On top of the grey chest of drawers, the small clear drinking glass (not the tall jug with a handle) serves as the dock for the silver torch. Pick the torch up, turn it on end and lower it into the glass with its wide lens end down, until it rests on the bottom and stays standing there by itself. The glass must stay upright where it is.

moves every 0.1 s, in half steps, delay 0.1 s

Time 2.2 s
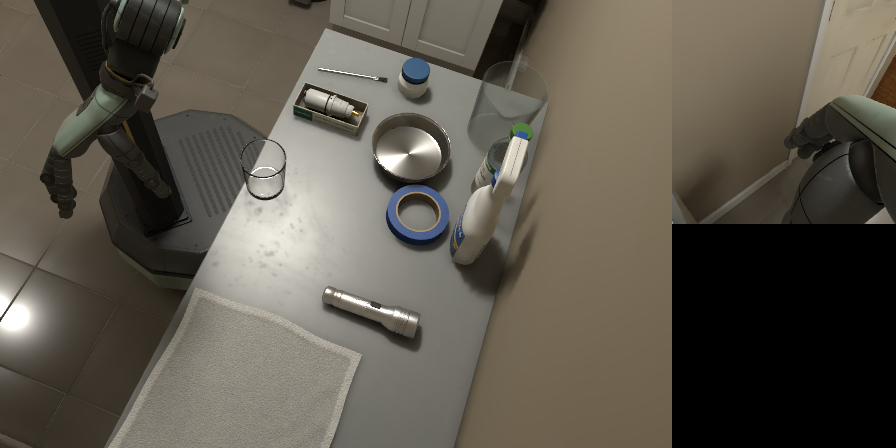C563 R434694356518589459402512483115t519487648i527625649m505626650r484626645e444676467

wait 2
Ri501500500m501500500r500488501
Ri502500500m502500500r500451492
Ri503500500m502500500r502430465
Rm502500500r503440438
Rr504472445
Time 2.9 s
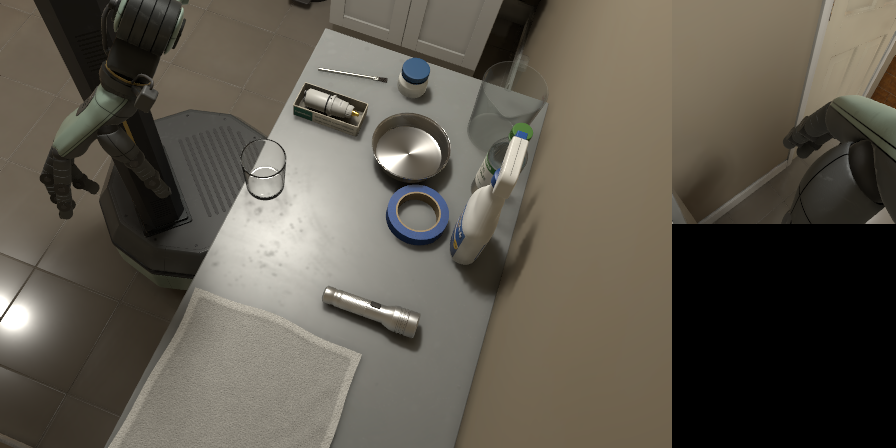C563 R434694356518589459402512483115t519487648i530625649m507626650r484563624e444676467

hold
Rr500500491
Ri500499500
R507502499500498500500t500504501i500494501m500496500
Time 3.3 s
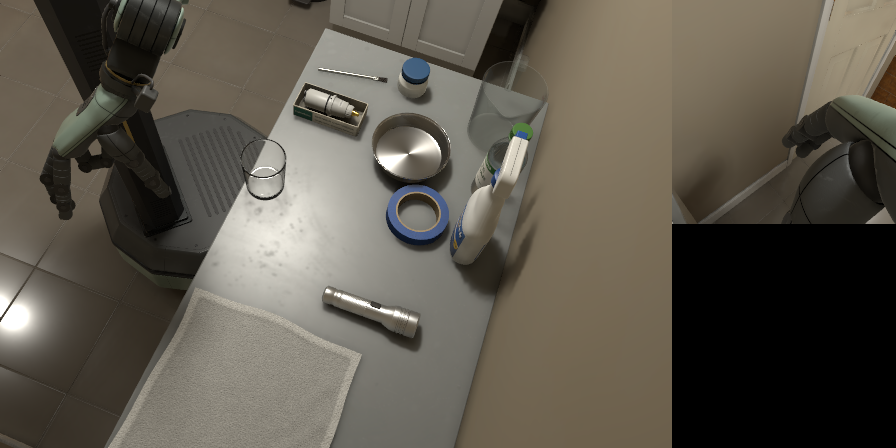C563 R434694356518589459402512483115t519487647i530625649m508626650r487548580e444676467

R518506496499494502500t500507501i500491501m500493500
R539510492498486503500t500510501i500489500m500490500
R561516486497478505500t500510500i500489500m500489500
R576520483497472505500t500510500i500490500m500489500
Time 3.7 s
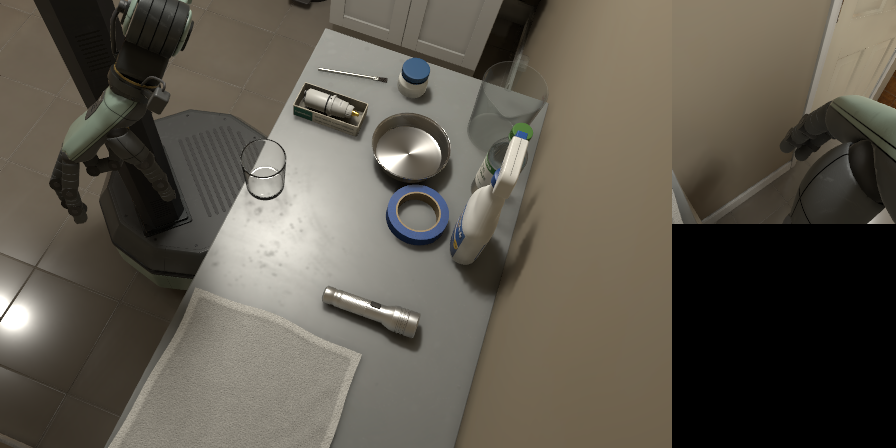C563 R441696355519589459403509476100t520496649i530613650m508617650r487548580e445676468

R584520481497470505500t500510500i500490500m500489500
R589522481497468505500t500511500i500490500m500489500
R589522481494466506500t500511500i500491500m500489500
R589522481494466506500t500510500i500496500m500495500
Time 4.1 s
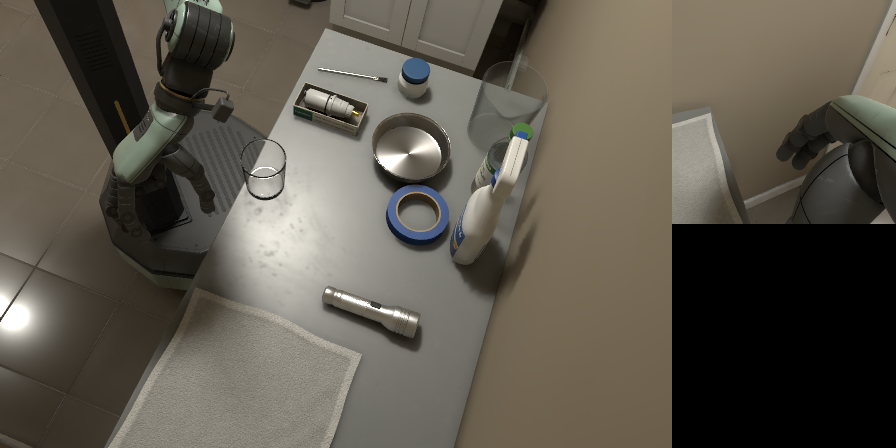C563 R460701351524590463412504454074t520509649i530600650m508603650r487548580e448676468

R589524481495468504500t500503500i500497500m500495500
R587526480495468504500t500503500
R587528480497468505500t500504500i500496500m500496500r500501499
R587532480497468505500t499500500i501499500m500499500
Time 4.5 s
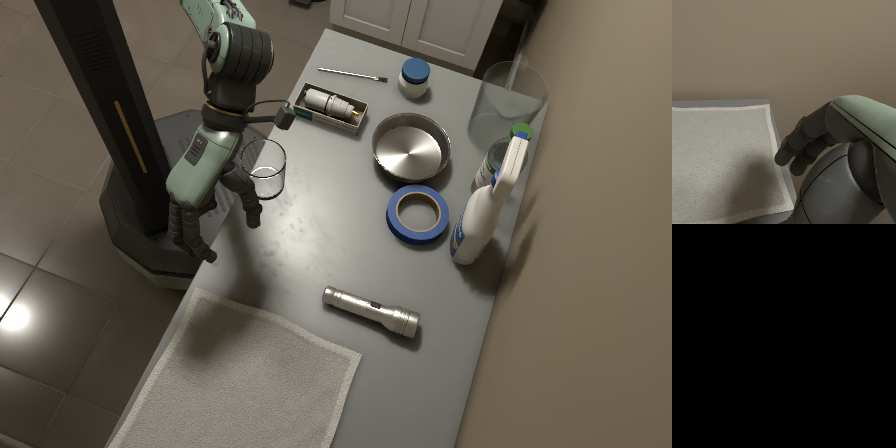C563 R479707346528590466426498433062t520515649i530596650m508597650r487548580e451675466

R587536480495468504500t500503500i500498500m500498500
R585540479495470504500t500499500i500501500m501500500
R583544478494470506500
R582550477495470504500m500501500
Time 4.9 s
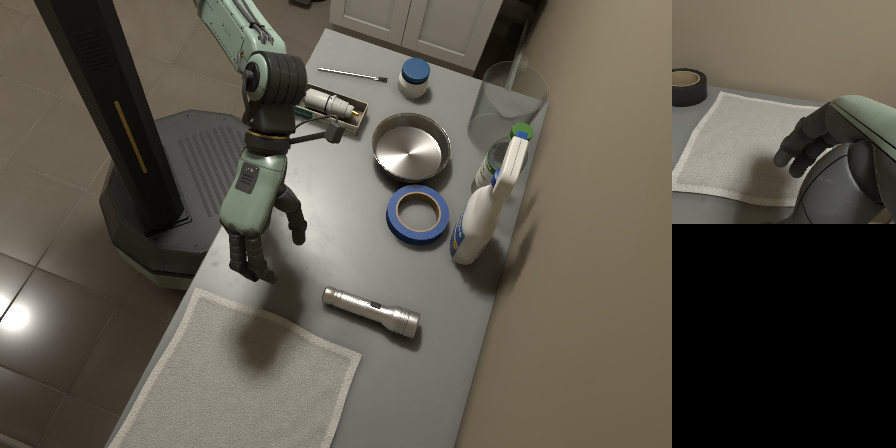C563 R499716342531591471444493418058t520517649i530595650m508595650r487549579e456673461

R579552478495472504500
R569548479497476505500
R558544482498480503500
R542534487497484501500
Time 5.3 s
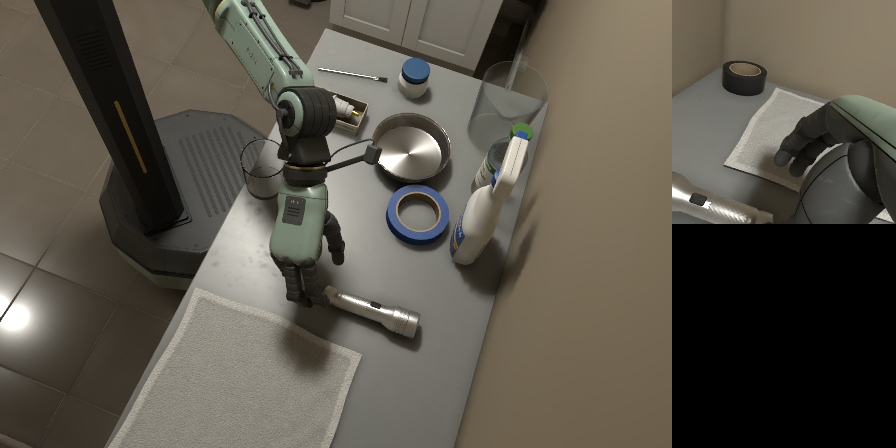C563 R516727337532591476462489408060t519516649i530595650m508596650r487549579e463669454

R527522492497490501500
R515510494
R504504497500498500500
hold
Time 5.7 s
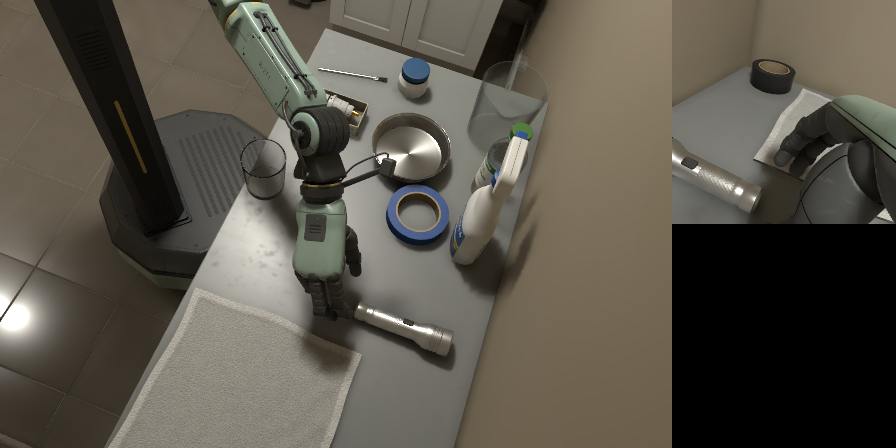C563 R521731336533592477468488406060t519516649i530595650m508596650r487549579e465668451

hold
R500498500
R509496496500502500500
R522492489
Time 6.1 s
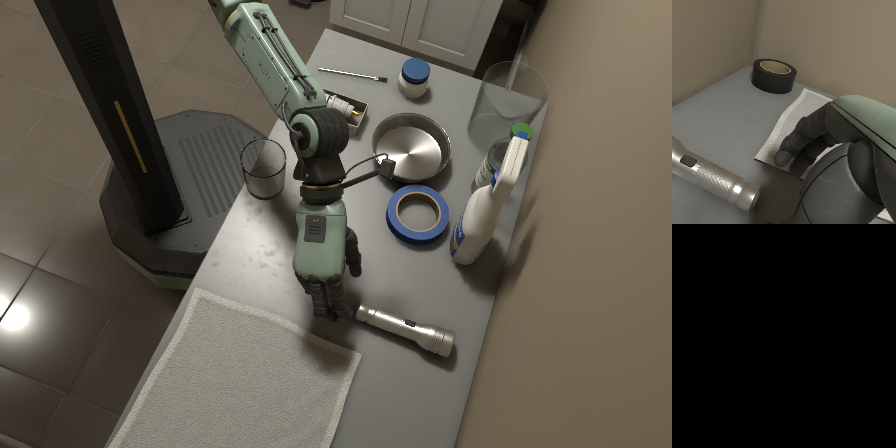C563 R521731336533592477468488406060t519516649i530595650m508596650r487549579e465667451

R541486480500504500500
R557484472500506500500
R561486472498506499500
R552492476500506500500
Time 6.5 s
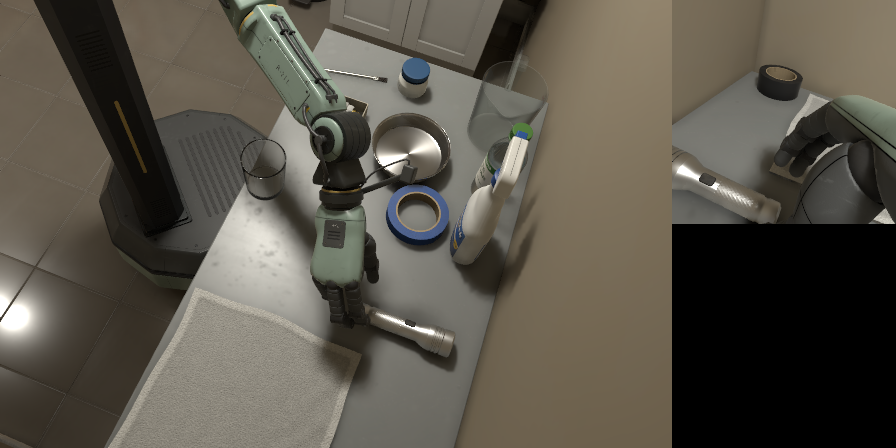C563 R531728331533591476465488407060t519516649i530595650m508596650r487549579e474660442

R537496484
R519498490
R506500497
R503498499498500499500
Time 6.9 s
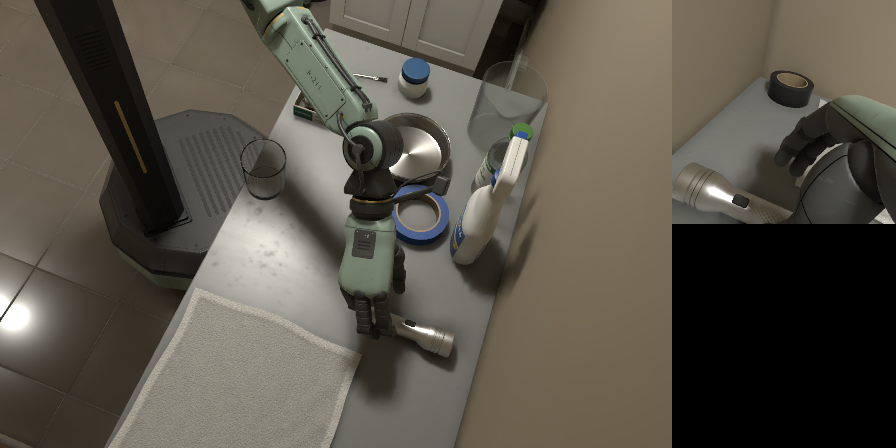C563 R538728327532591475463488408060t519516649i530595650m508596650r487549579e480654437

hold
hold
hold
R500510500e500510500
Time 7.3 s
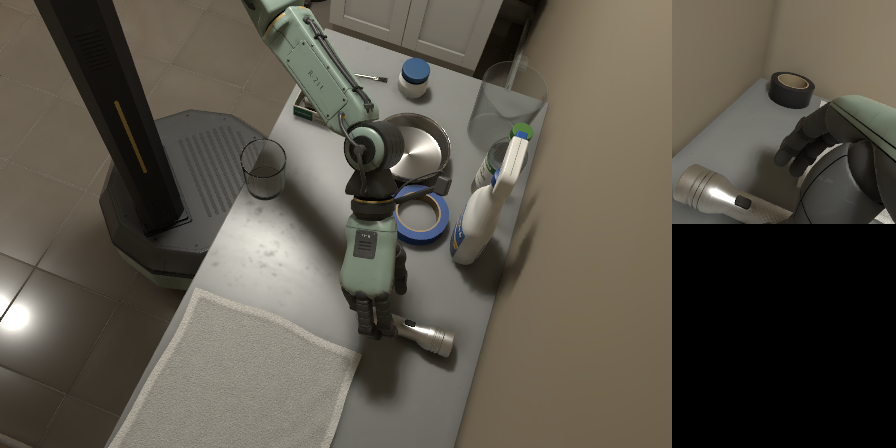C563 R538728327532591475463487408060t519516649i530595650m508596650r487549579e480654438

R500526500e500528500
R499540502e500540500
R500544500e501540498
R500540500e500540500
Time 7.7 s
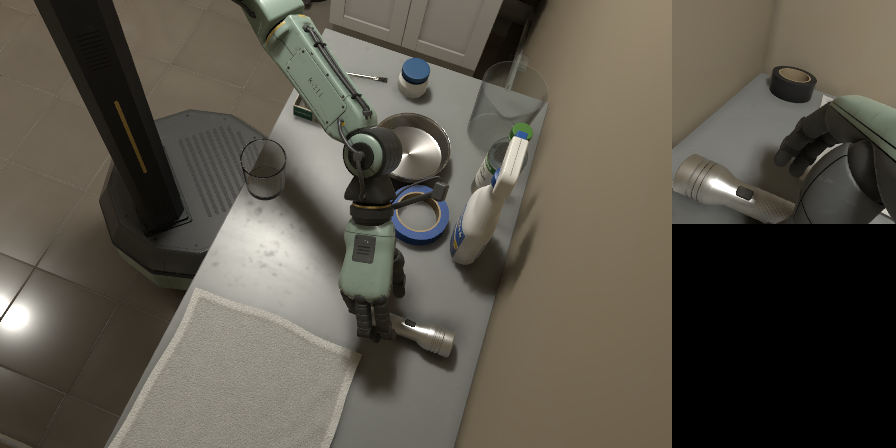C563 R538735327532591475463488408060t519516649i530595650m508596650r487549579e480661437

R500526500e499536502
hold
hold
hold
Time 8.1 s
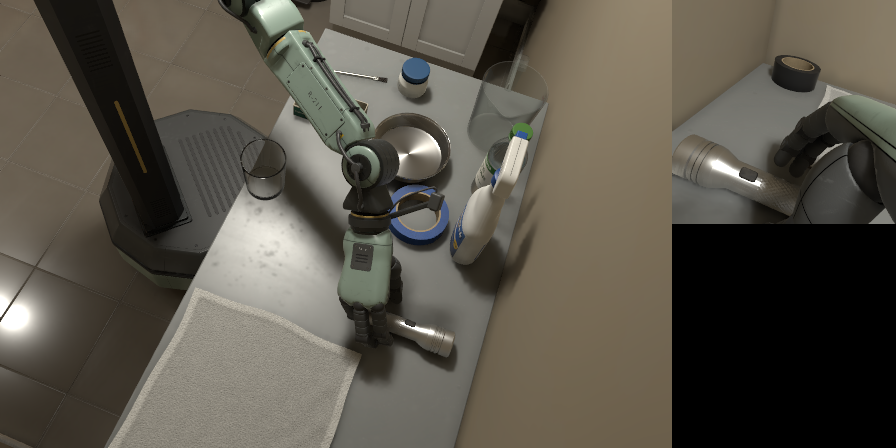C563 R538739327532591475463488408060t519516649i530595650m508596650r487549579e479666438

hold
R501506498t500501500i500499500m500499500
R504510497502500501500t500504500i500496500m500496500
R504510497t500505500i500495500m500495500
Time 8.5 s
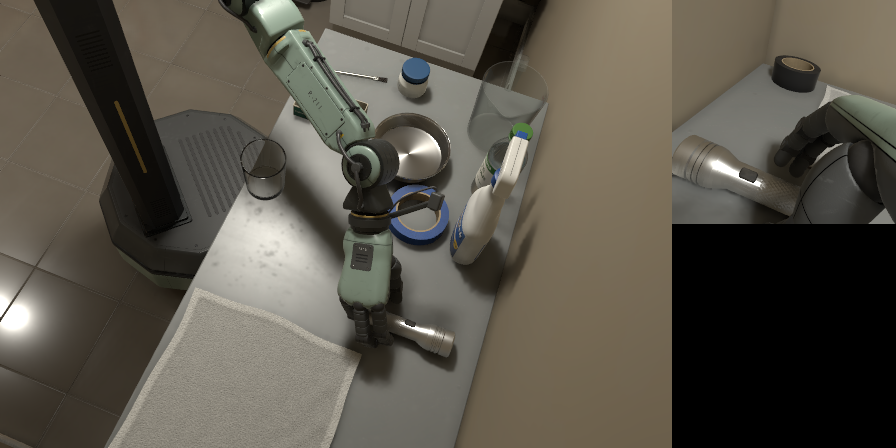C563 R538740327532591475463488408059t519517649i530595650m508595650r487549579e480665436

R504508497t500505500i500495500m500495500
Rt500504500i500495500m500495500
R500506500t500504500i500495500m500495500
Rt500504500i500495500m500495500
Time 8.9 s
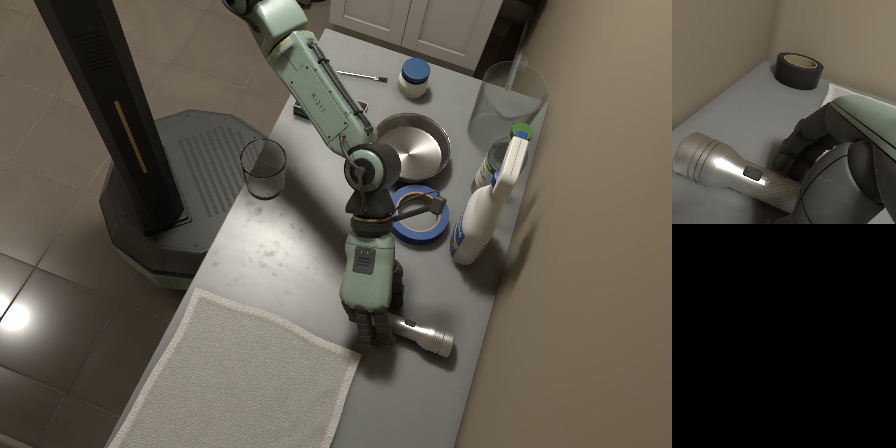C563 R539741327532591475463488408048t520521649i530588650m508589650r487549579e481663435

Rt499505500i500494500m500495500
Ri500494500m500495500
Rt499505500i500494500m500495500
Rt499506500i500499500m500495500
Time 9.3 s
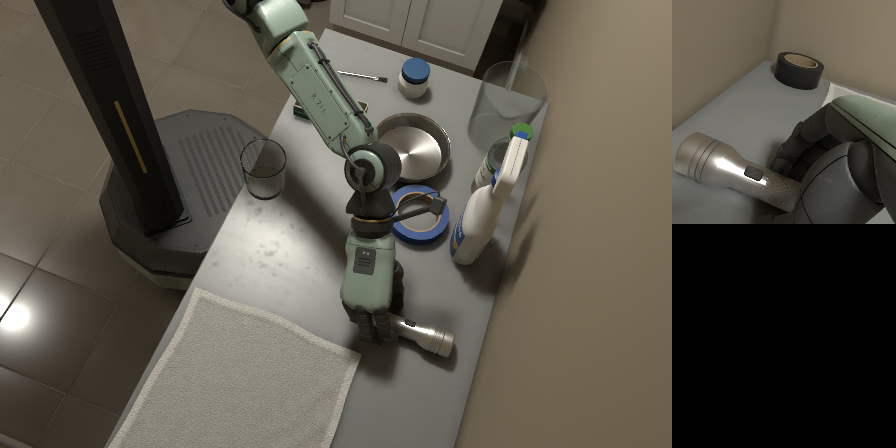C563 R539741327532591476463489408039t520524649i530581650m508582650r487549579e482663435

Rt499506500m500495500
Rt499506500m500495500
Rt499506500m500495500
Rt499507500m500495500
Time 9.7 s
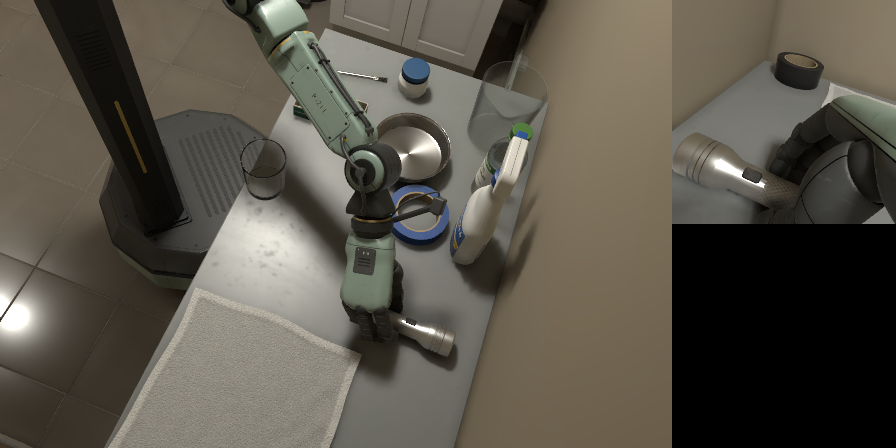C563 R539741327532591475463488408030t520530649i530581650m508576650r487549579e482663435

Rt499502500i500499500m500499500
R497506501t500516496i499492498m500494497r500500499
Rt502530490i499485496m499487494r500500496
Rt503539484i498482494m499481491
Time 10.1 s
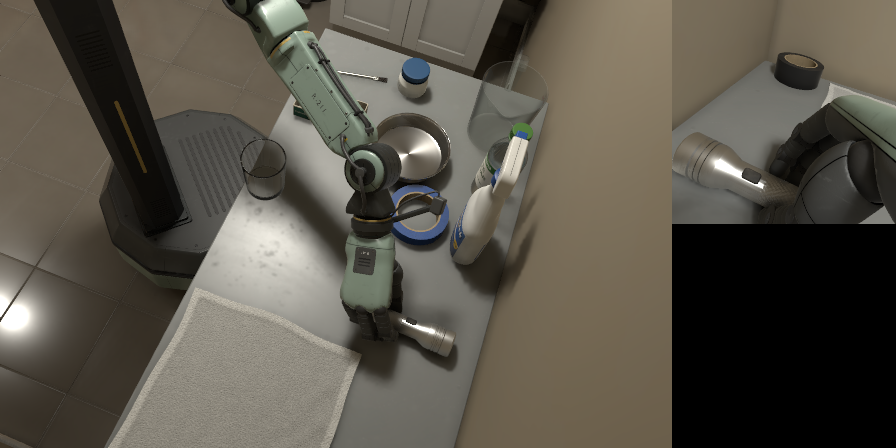C563 R539741327532591475463488408024t521534649i530578650m508575650r487549579e482663435

Rm499481491r500500497
R499500502t503537485i498481494m499480491r500500497
R499486502r500500497
R499468502t501530489i498485495m499482492r500500497
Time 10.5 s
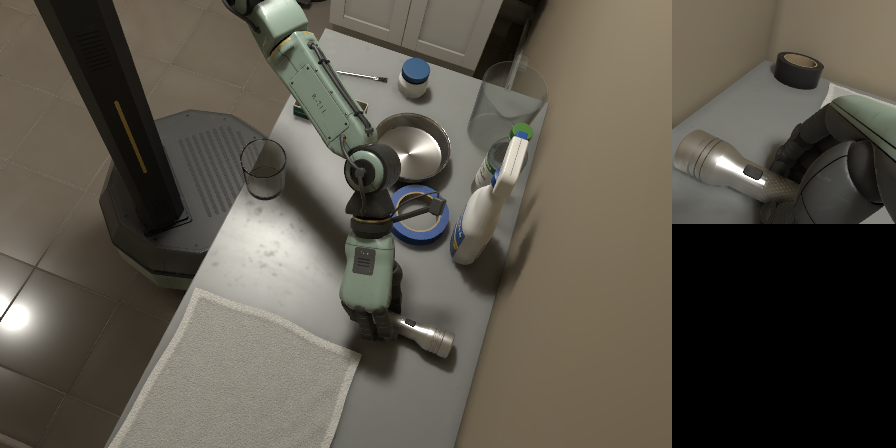C563 R539741327532592475463488408021t521536648i531577650m508575650r487549574e481664436

R499444502t501526491i498487496m499485493r500501497
R499426502t502528490m499484493r500501497
R494410506500498504500t502532488i498485495m498482492r500501497
R492398510500496509500t503535486i497483494m498480491r500501497
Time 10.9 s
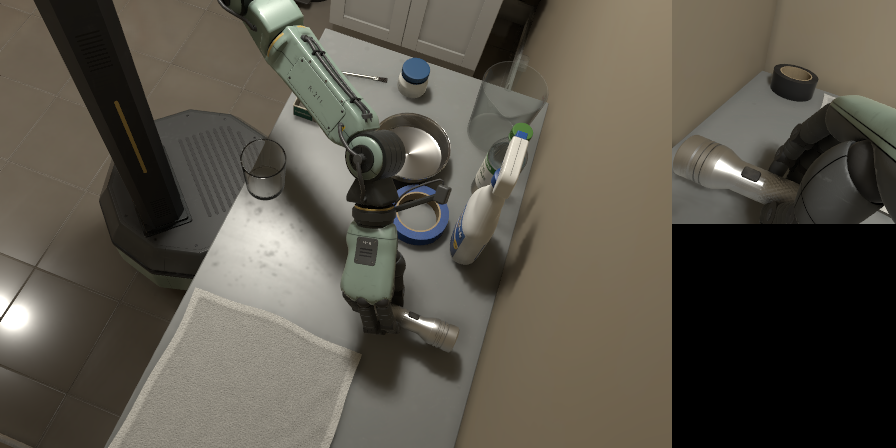C563 R539728327531592475463488408022t521535649i531577650m509575650r487550570e478668440

R491394516498492515500t503537485i497482494
R489394519498488520500r499501499
R485398523498488524500
R480402528498486529500
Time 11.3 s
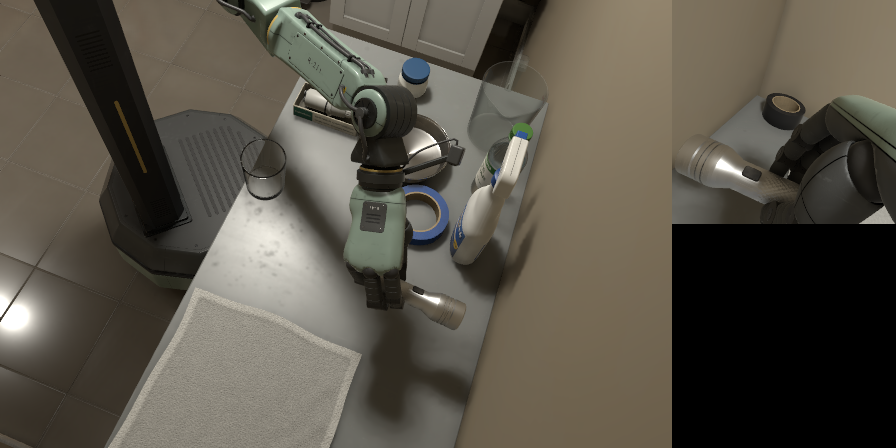C563 R536705331521595476471483406021t521536649i530577650m508574650r486551568e478670443

R477408533499484531500
R474414538498484533500
R471424543498484533500
R466434548498484533500
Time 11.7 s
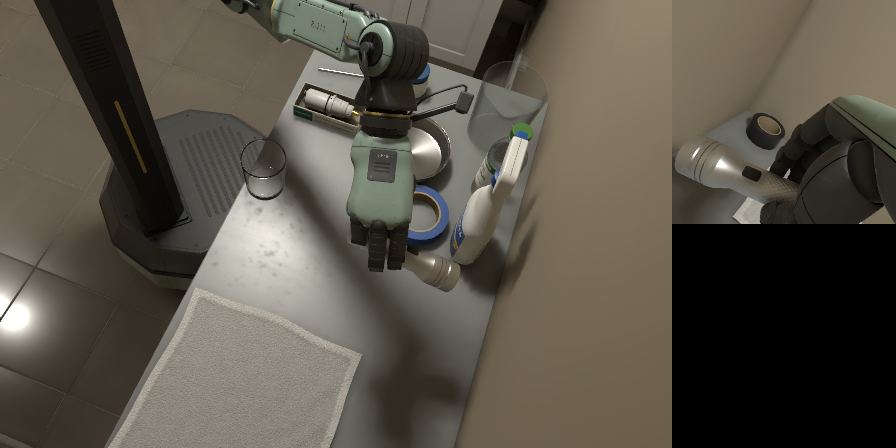C563 R530686339501597475487476404021t521536649i530577650m508574650r486551568e479671445

R465442551497484535500
R463450555498484536500
R460460555499484534500
R459472557498484533500
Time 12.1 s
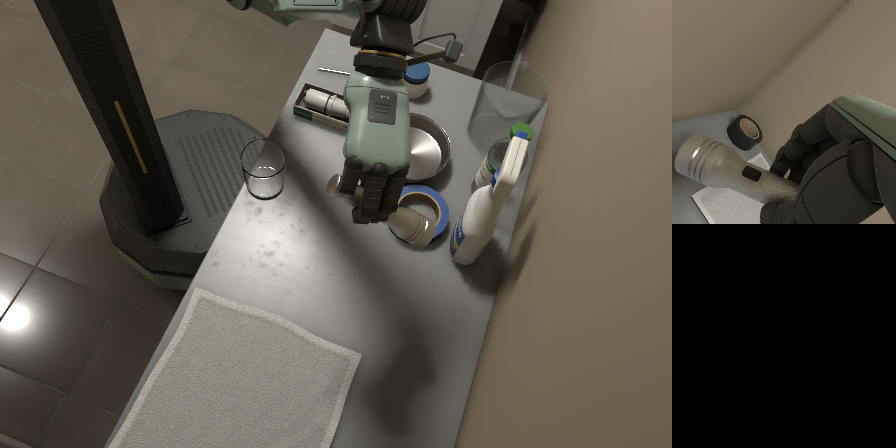C563 R521674350480594472506473404021t521536649i530577650m508574650r486551568e478674451

R455480560497484535500
R454488561498486536500
R455498564498486536500
R455506564498484536500
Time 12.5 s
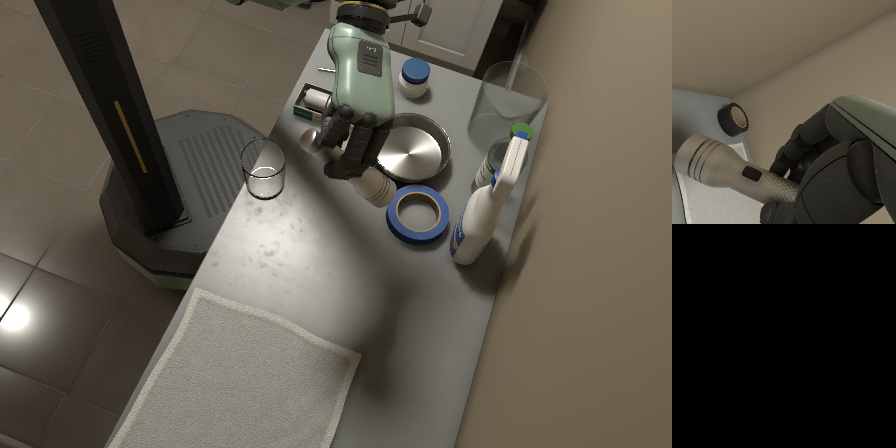C563 R510670364460585466525474406021t521536649i530577650m508574650r486551568e473680460

R454514561498484536500
R454522561497484535500
R457530561498484533500
R458538559499486534500
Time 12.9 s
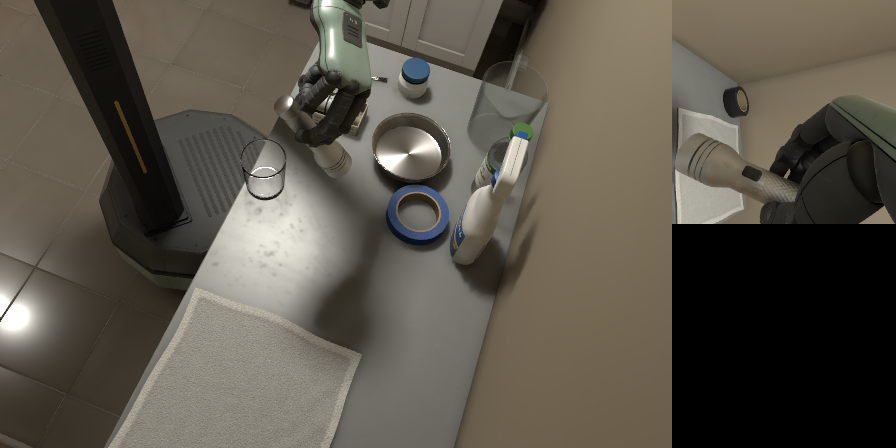C563 R500674377445572458543481412021t521536649i530577650m508574650r486551568e462687474

R457546556498486536500
R460552555497484535500
R465552549497486530500
R470548541499488527500
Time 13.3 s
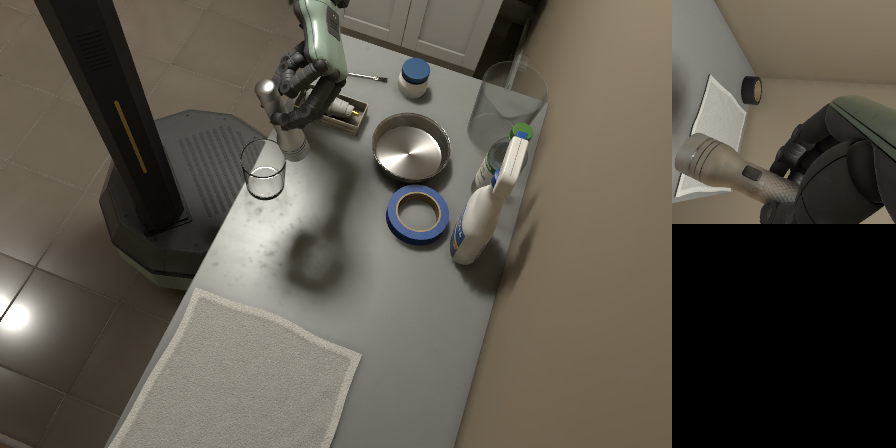C563 R490683389433555449556492418021t521536649i530577650m508574650r486551568e446691488

R480540528500492521500t502536485
R488528516500494512500
R493516508501496507500
R496506503501500503500
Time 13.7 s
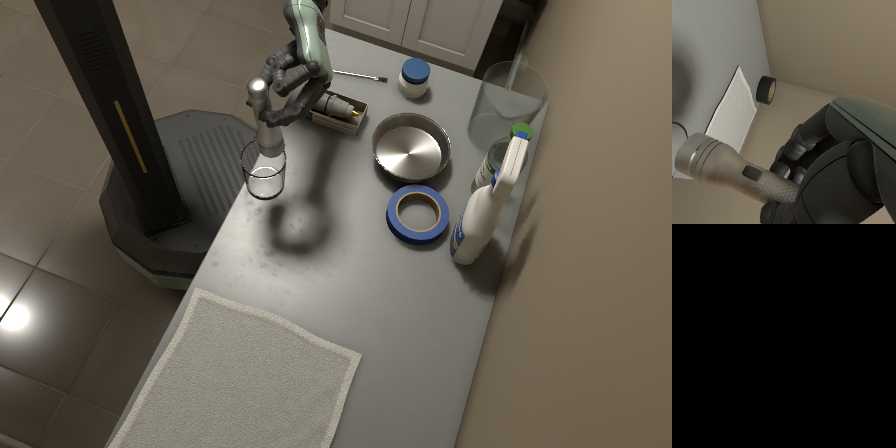C563 R486691395430545444562500422021t521536648i530577650m508574650r486551568e438691493

hold
hold
R500502500
R500510500500498504500
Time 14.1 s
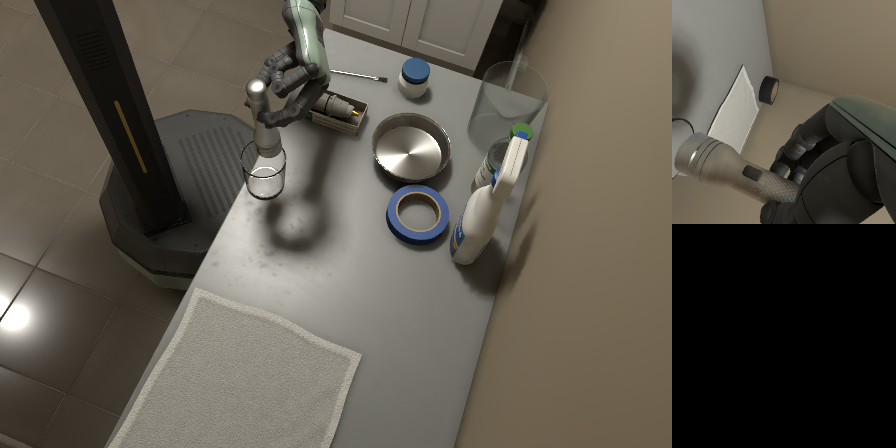C563 R486691395430545445562500421021t521536648i530577650m508574650r486551568e438691493

R499520497500496509500
R498540495500496512500
R497558496500496512500
R499566497
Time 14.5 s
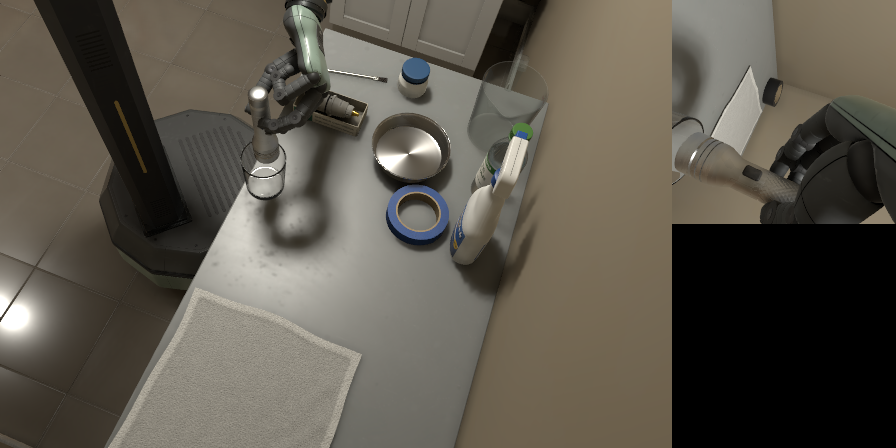C563 R486698394428540443564505423021t521536648i530577650m508574650r486551568e437691494

R500566500
R499556502
R501546503
R500536500
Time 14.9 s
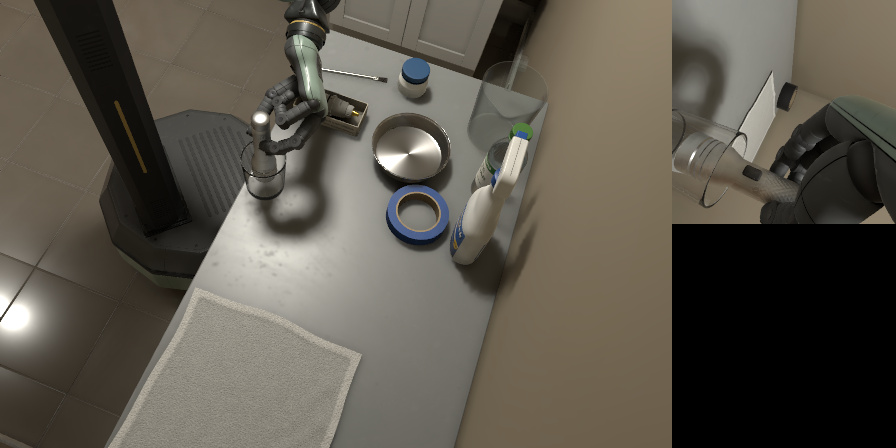C563 R486711394428538442564506423021t521536648i530577650m508574650r486551568e435691496

R500526500
R500516500500500500500
R500508500t501536485i498481493m499480490
R500504500
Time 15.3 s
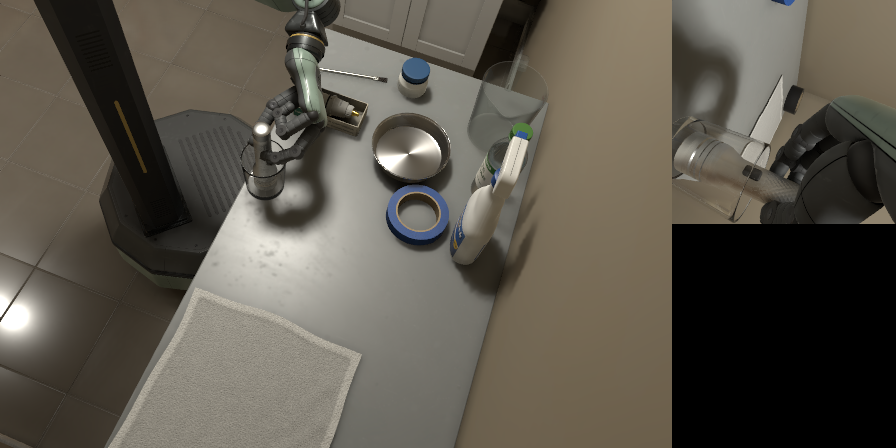C563 R486717393428538442564506423021t521536648i530577650m508574650r486551568e435691496

hold
hold
R499502502t501528490i499486495m500485493
Rt500510498i500495499m500494498
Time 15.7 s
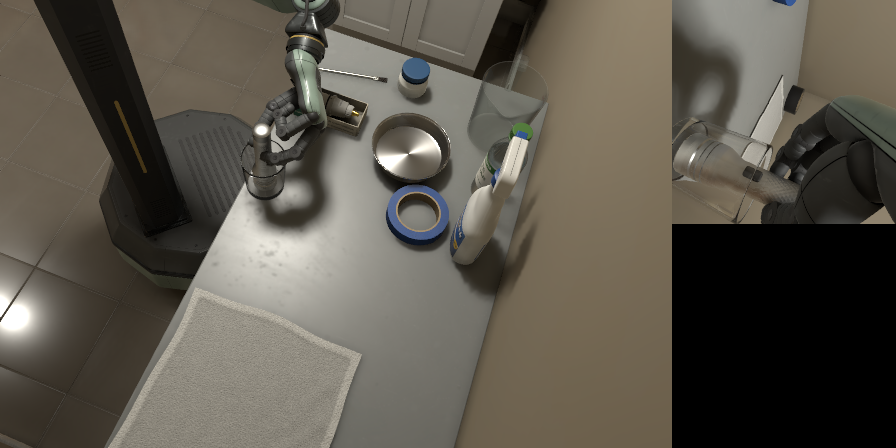C563 R486717393428538442564505423021t520535648i530577649m507574650r486551568e435691496

R500502500t501500500i500501500m500501500
hold
Rt501501499i500502500m500501500
Rt500500499m500501500
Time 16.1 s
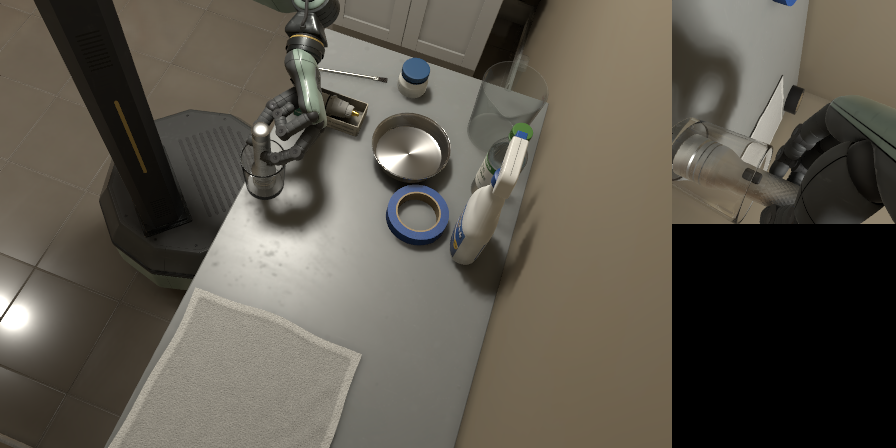C563 R486717394428538442564505423025t519533649i530578649m507576650r486551568e435691496

Rt501498500i500503500m500503500
Rt501494500i500507500m500508500r500499503
R502498501t500490500i500510500m501511500r501498507
R503496502t500489500i501512500m501512500r501497508
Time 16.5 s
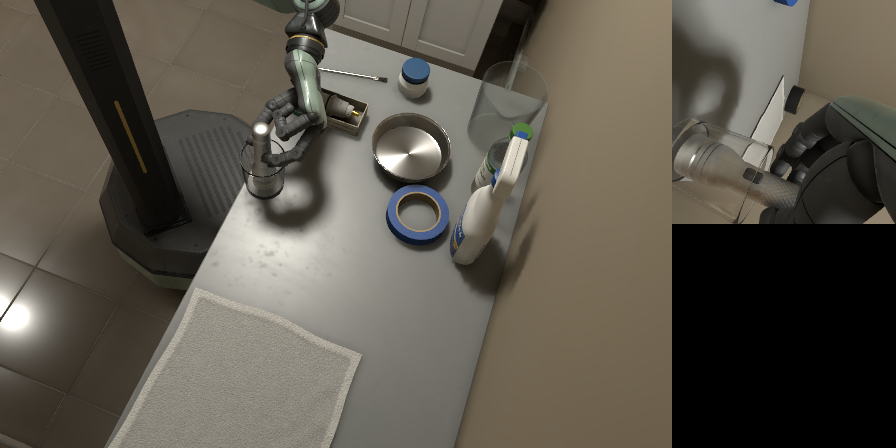C563 R486717394428538442564506423035t520529649i530584650m507581650r486551569e435691496

R506494506t500490500i501512500m501511500r500498508
R512492511t500491500i500512500m500511500
R522486517t500491500i500510500m500510500r500500503
R532478525t500494500i500505500
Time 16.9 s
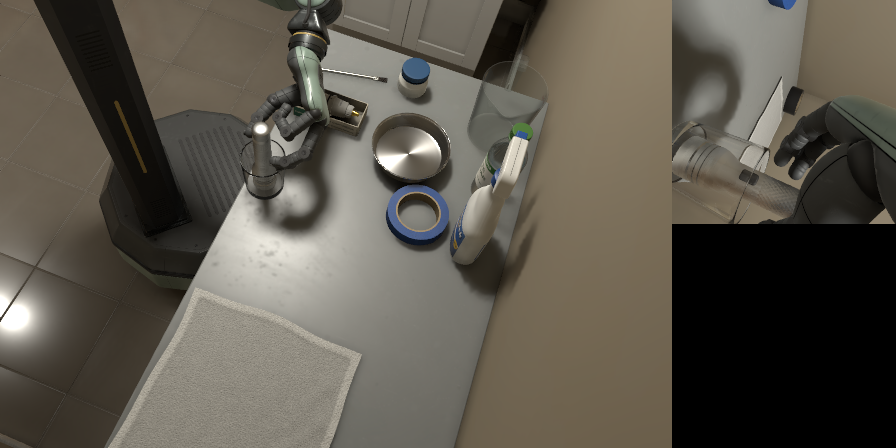C563 R488716395428538442564505424062t520516649i531599650m508596650r486548578e435691495

R540464531i500501500
R545450534i500499500r500500501
R543440533
R538434530
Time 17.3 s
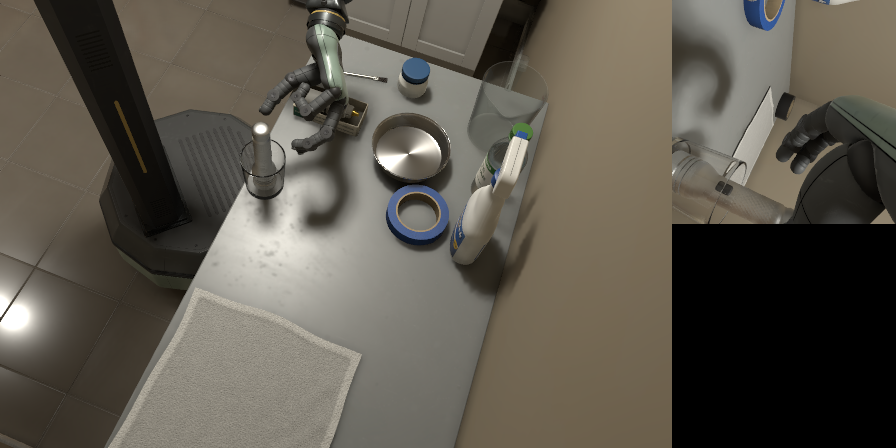C563 R497707402428538442564505424070t520512649i531601650m508601650r487548580e440691492

R528438525
R521446516
R513462510
R507476504
